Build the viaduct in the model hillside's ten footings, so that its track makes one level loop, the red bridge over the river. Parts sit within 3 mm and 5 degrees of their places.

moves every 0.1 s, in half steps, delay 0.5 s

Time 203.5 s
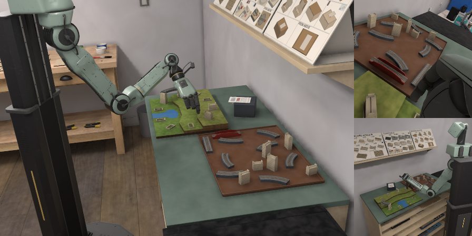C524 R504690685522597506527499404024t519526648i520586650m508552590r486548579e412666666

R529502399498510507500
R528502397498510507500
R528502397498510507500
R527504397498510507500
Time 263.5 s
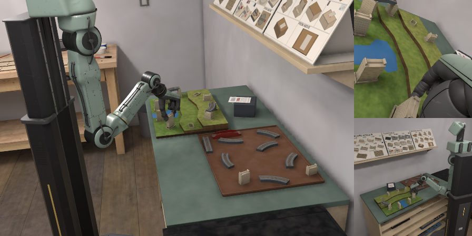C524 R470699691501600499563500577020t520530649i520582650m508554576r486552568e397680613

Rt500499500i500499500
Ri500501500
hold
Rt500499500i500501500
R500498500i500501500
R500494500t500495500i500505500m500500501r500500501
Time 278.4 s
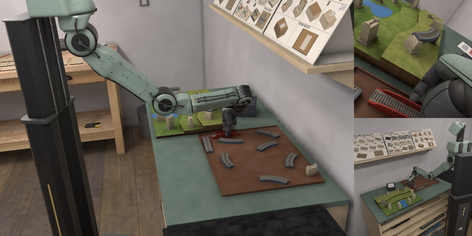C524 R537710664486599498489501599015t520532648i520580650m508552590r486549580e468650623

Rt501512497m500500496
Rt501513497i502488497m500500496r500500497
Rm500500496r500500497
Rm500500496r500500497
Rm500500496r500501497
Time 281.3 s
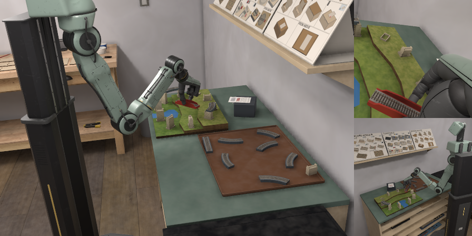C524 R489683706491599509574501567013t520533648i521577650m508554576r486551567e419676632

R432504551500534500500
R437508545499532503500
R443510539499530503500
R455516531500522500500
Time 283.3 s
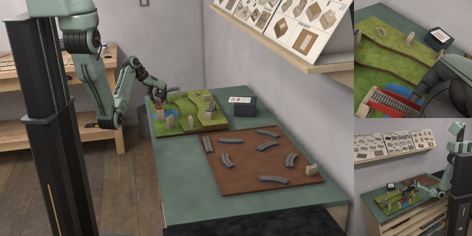C524 R454692731498599513600501508013t520533648i521577650m508554576r486551567e405675643

Rt500499500
Ri500501500
Rt500499500i500501500
R499498498t500497500i500503500
R499494498t500493500i499507500m500499504r500499503
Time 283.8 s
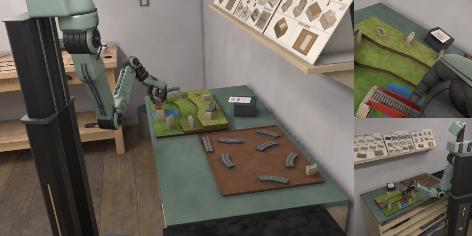C524 R454692731498599514600501508015t519532648i521579650m508554576r486551567e405675643

R500486500t500495500i499506500m500500507r500499506
R503470497m500500507r500499507
R511456488m500500507r500499507
R528460464m500498505r500499506
R546474439497502499500m500499505r500499504
R556490426496502499500r500499503
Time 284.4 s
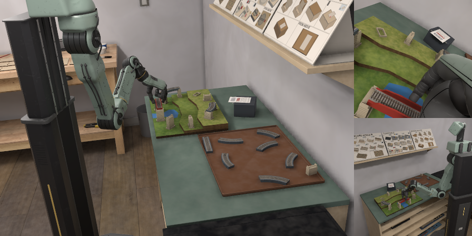C524 R454692731498599513600501508022t519527649i520584650m508553578r486551569e405675644

R559500421496502499500
R559508421496502499500
R558510419495502497500
R557510419495502497500
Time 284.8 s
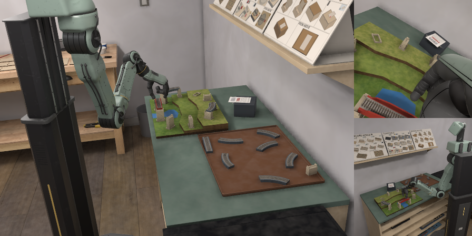C524 R459684726498599513600501508024t519526648i520586650m508552587r486549578e407675642

R555512420
R556512418495502497500
R555512416
R554512418495502497500
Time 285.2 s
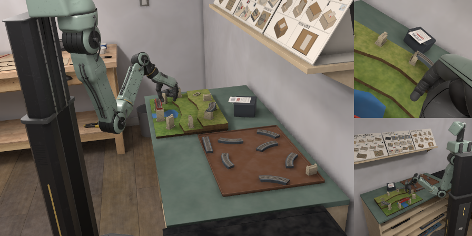C524 R472684708498599511600501507024t519526648i520586650m508552589r486548580e409677633

R552512419
R552514417496502499500
R551512415495502497500
R551514415495502497500
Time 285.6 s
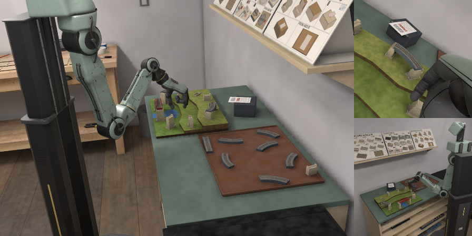C524 R485687689499600508600500506024t519526648i520586650m508552589r486548580e408678625

R549518416495502497500
R548524418495502497500
R544532421
R536544434496502499500
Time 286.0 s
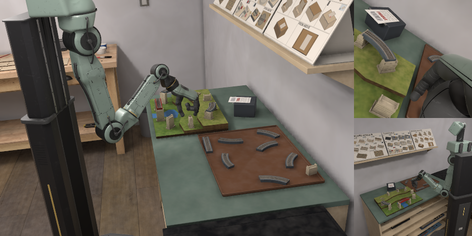C524 R497689671499600505600500505024t519526648i520586650m508552589r486548580e408679620

R526552450
R516550470
R507544487
R501526497
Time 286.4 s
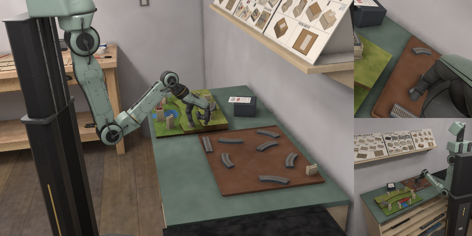C524 R508694652500600502600500504024t519526648i520586650m508552589r486548580e408679617

hold
R501500502499500498500
hold
hold
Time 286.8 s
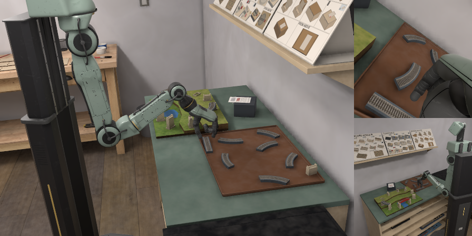C524 R513705642500600501600500504024t519526648i520586650m508552589r486548580e405679615

R500506500
R500512500499502498500
R500512500
R501510502
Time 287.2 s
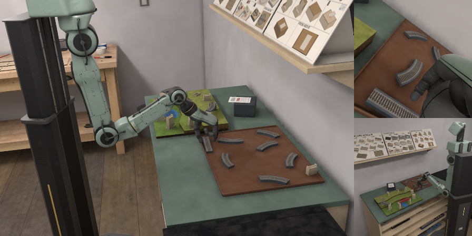C524 R513707642501600500600499504024t519526648i520586650m508552589r486548580e405680615

R509506501
R515502500
R519500500
R519498500
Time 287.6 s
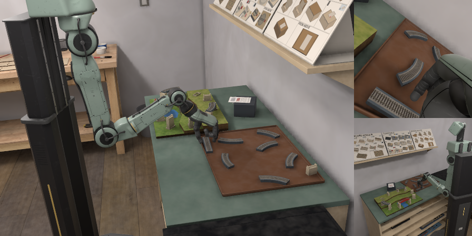C524 R513709642502600500600498503024t519526648i520586650m508552589r486548580e404680615

R519500500t500501500
R519500500
R519500500
R516500499
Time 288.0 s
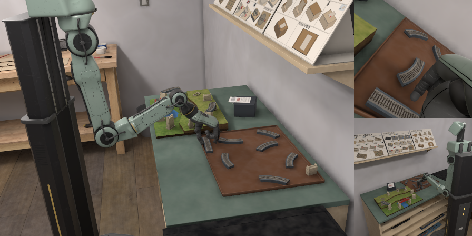C524 R515710642502600500600498503025t519525648i520586650m508552589r486548580e406679615

hold
hold
R500500500
hold
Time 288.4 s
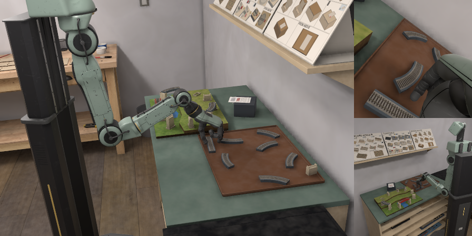C524 R520710642502600500600498503024t519526648i520586650m508552589r486548580e410679616

hold
R492504500
R485506500499500503500
R489510499
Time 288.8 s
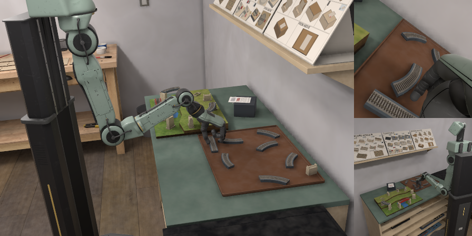C524 R521710642502600500600498503024t519526648i520586650m508552589r486548580e411679616

R496514499
R500512500
hold
hold
Rt500501500i500498500
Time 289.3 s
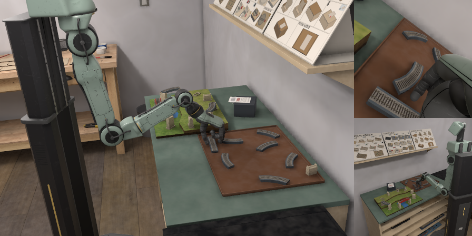C524 R520711642501600500600499503024t519526648i520586650m508552589r486548580e409679616

Rt500505500i500495500
hold
Ri500494500
Rt500504500i501494500
Rt500504500i501494500
Rt500504500i501493500
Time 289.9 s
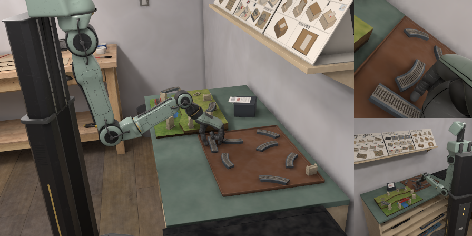C524 R519712642501600500600499503024t519526649i520586650m508552589r486548580e409679616

R498500501t500505500i501493500
R498478501t500502500i500496499
R499450503t501507498i501492497m500500499r500500498
R502422514t501512497i502488496m500500496r500500496
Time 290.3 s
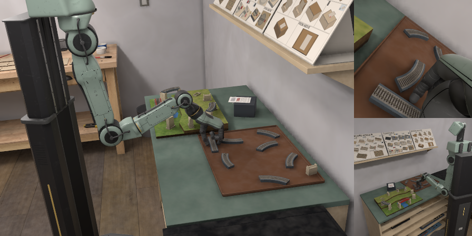C524 R520712642501600500600499503016t519531649i520580651m508552589r486548580e409679616

R505410528t501514496i502487496
R506416553500498500500t501514497m500500496r500500496
R509430575m500500496r500500497
R510452593501498502500m500500496r500500497
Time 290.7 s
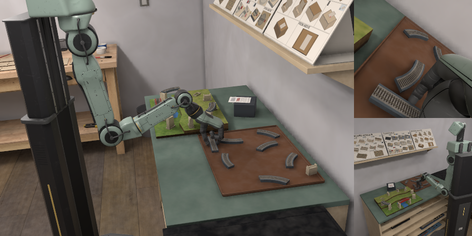C524 R519708642501600500600499503014t519531649i520577651m508553589r486548580e411679616

R509472604501496502500m500500496r500501497
R508488606
R508496606m500500496r500501497
R506500607502498499500
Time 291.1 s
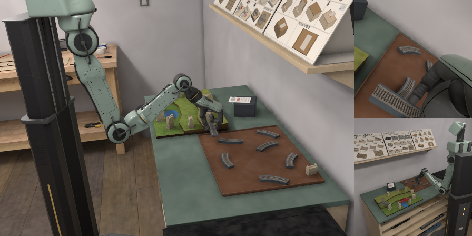C524 R520690651502600500600498503013t519533649i521576650m508553584r487548575e421677622

R506500607502496499500m500501497r500501497
R504500608
R504498606502498499500
R502500606502496499500m500500499r500501499
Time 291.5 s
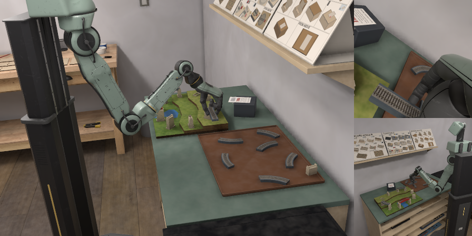C524 R522685674501600499600499505013t519533649i521576650m509553580r486549571e429672633

R502500606
R502502606502498499500
R501502604
R499506599502498499500
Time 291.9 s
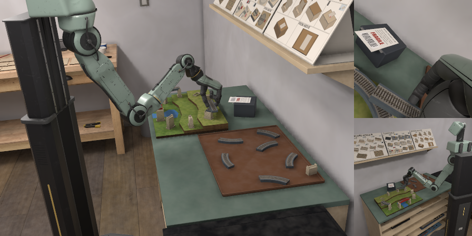C524 R523685698500600500600500507013t519533649i521576650m509554577r486550568e435667645

R500510586504496499500
R499516563
R498522540
R500516519
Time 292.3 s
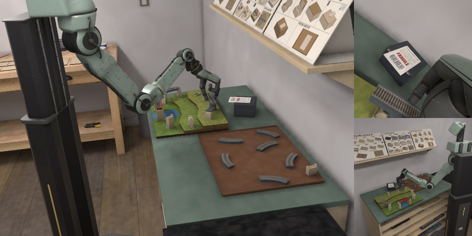C524 R524686722500600500600500508013t519533649i521576650m509554576r486551568e439658659

hold
hold
hold
hold
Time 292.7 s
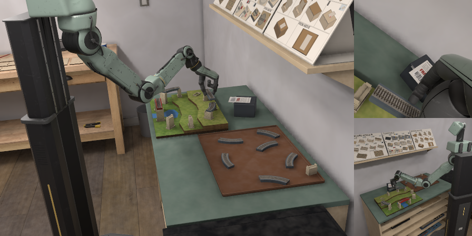C524 R523688740500600501600500510013t519533649i521576650m509554576r486551568e441652667

R502514499499502503500
R504526499
R504522499498502501500
R502514499
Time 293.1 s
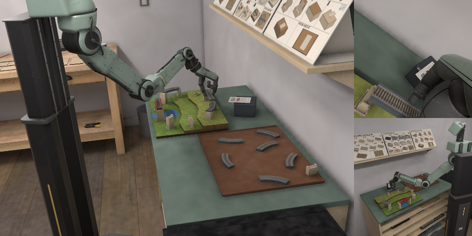C524 R523690741501600501599499510013t519533649i521576650m509554576r486551568e441652667

R500506500
hold
hold
hold
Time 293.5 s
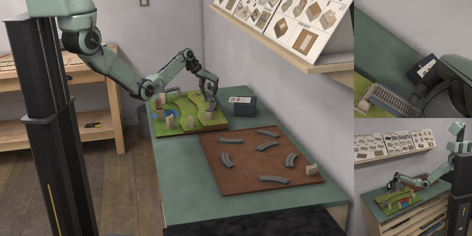C524 R524694741499600500600501509013t519533649i521576650m509554576r486551568e441651668

hold
Rt501507499i501494499
R500504500t500499500i500499500
Ri500501500
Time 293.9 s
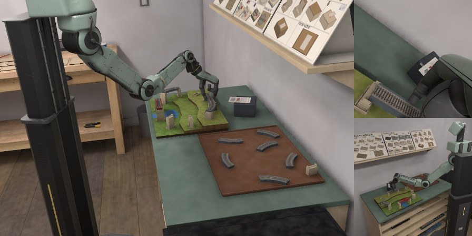C524 R524695741500600500600500508013t519533649i521576650m509554576r486551568e441651668

hold
R500500500t500499500i500501500
R500496500i500501500
R500492500t500495500i499505500m500500501r500500501
R499486498t500494500i499508500m500499506r500498506
R505474490500502500500t500496500i499506500m500499507r500499506
R514464477m499500507r500499507
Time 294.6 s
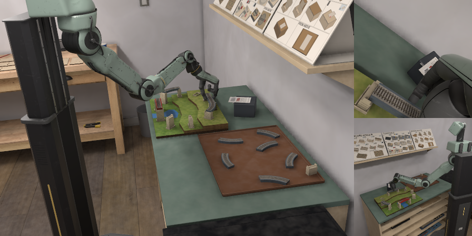C524 R524695741499600500600501508016t519531649i521578650m509554576r486551568e441652668

R531468451502506499500t500501500m499500507r500499506
R545482423503510501500m500500506r500498505
R552492410503510501500m500499504r500499503
R553498408502510499500m500500503
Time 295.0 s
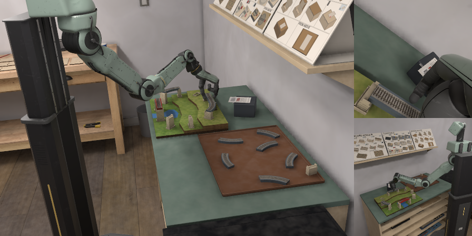C524 R524693740500600500600500508024t519526649i520584650m509553579r487550571e441651668

R552500410502510499500r500500501
R552500410502512499500
R551500409502512499500
R550502407502510499500
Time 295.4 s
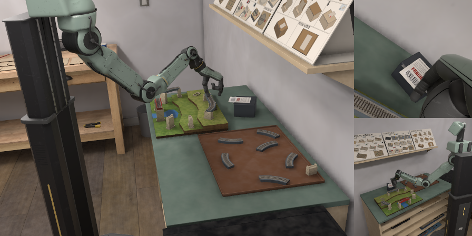C524 R532687728499600502600500503024t519526649i519586650m508552588r487548578e445654661

R550502405502510499500
R550500407502512499500
R549502407502512499500
R547502408502510499500
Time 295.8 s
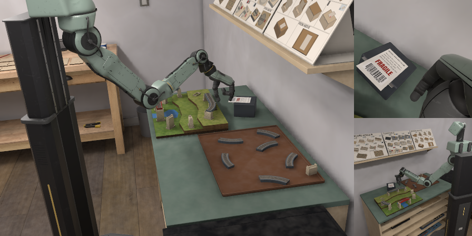C524 R544687708500600504600500494024t519526649i519586650m508552590r487548580e449657651

R548500405502510499500
R548500405501512497500
R546500406501512497500
R544502407502510499500
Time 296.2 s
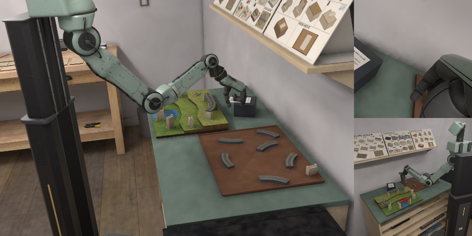C524 R555687687500600506599501486024t519526649i519586650m508552590r487548580e453657643

R544502405502510499500
R544500405501512497500
R544500405503512497500
R544502405501510497500
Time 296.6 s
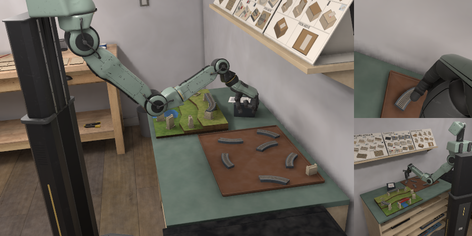C524 R566688666501600507598500478024t519526649i519586650m508552590r487548580e458656634

R541502403501510497500
R542500405501510497500
R541504403501512497500
R539508404501512497500
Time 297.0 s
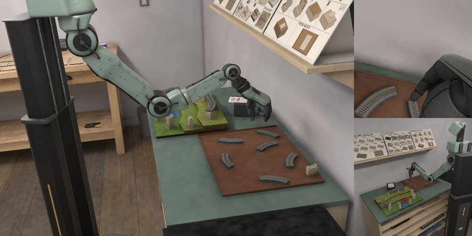C524 R576688644503600509595500470024t519526649i519586650m508552590r487548580e464654626

R536522407501510497500
R536536413501510497500
R528552430501508497500
R519562452501506497500
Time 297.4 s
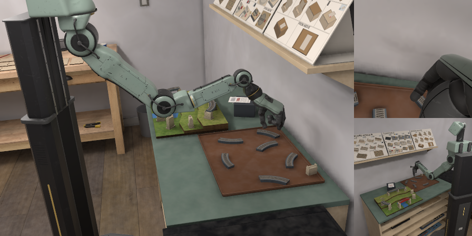C524 R585689623504599511593500463024t519526649i519586650m508552590r487548580e470649617

R509560476
R503548491
R499528498
R499510503
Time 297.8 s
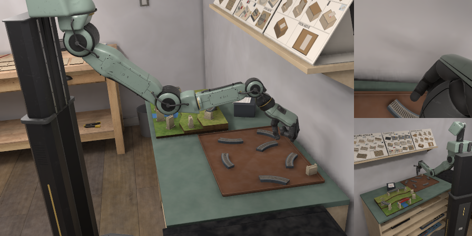C524 R594695603506599512590500456024t519526649i519586650m508552590r487548580e476642608

hold
hold
R501510502
R503522501499502498500
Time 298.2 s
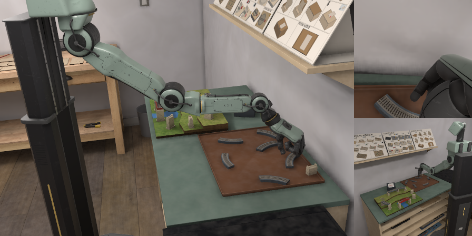C524 R596707598506599513589500454024t519526649i519586650m508552590r487548580e478639607

R502524499
R500518500
R500510500
hold
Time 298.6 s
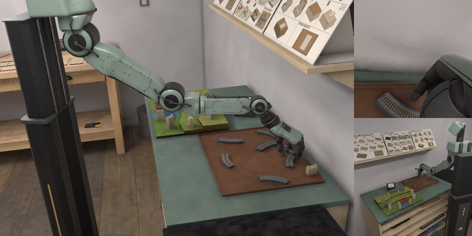C524 R596707598507599512589500454024t519526649i519586650m508552590r487548580e478639607

hold
Rt501500500
Rt500503500i500496500
Rt501506500i501493500
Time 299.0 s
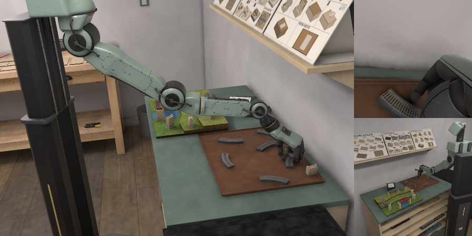C524 R596712598508599512588499453024t519526649i519586650m508552590r487548580e479638607

Ri501493500
Rt500506500i501493500
Rt500505500i501493500
Rt500506500i501493500
Rt500504499i500496499
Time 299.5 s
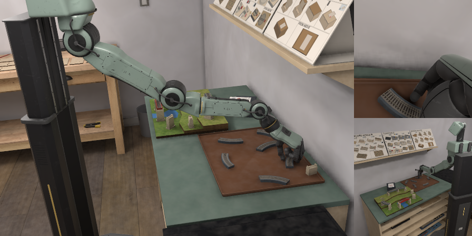C524 R596712598507599512588499453021t519527649i520583650m508552590r487548580e479638607

Rt501509497i501492497m500500497r500500498
Rt501514496i502488496m500499496r500500496
Rt501515496i502488496
Rm500500496r500500496
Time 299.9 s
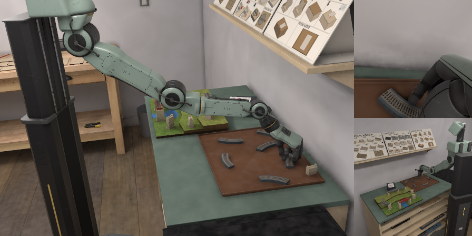C524 R596712598508599512588499453014t520531650i521576651m508552590r487548580e479638607

Ri501488496m500500496r500500497
Rm500500496r500500497
Rm500500496r500501497
hold
R500498500m500500496r500501497
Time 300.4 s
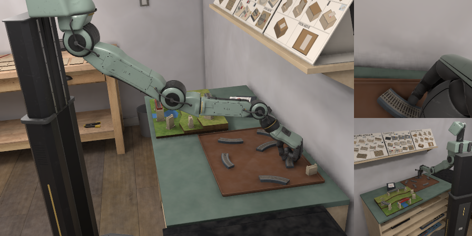C524 R596712598508599512588499453012t520532649i521575650m508551586r487548576e479638607

R498478501
R497454503500498500500m500501497r500501497
R486444515500492500500
R472450525500486500500
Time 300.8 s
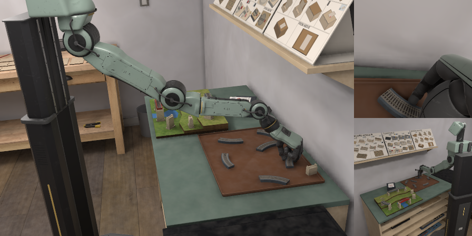C524 R596712598507599512588499453012t520532648i521576650m508552581r487549572e479638607

R465456534500482500500i502487497m500501499r500502499
R455464543500478500500
R443474553501474502500
R434482563501468502500
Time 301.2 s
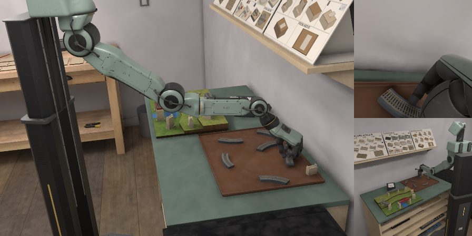C524 R595705599508599512589499454013t519532648i521576650m508553577r486550569e475643607

R427486569501464502500
R423490570501464502500
R425492568501464502500
R424496566501464504500
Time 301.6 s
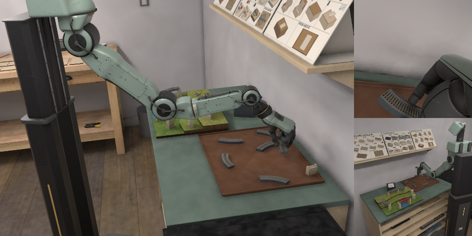C524 R586696607507599513595498468013t519532648i521576650m508554576r486552567e465653610

R422496566501464504500
R420494567501464502500
R420494567503464501500
R422494564503464503500
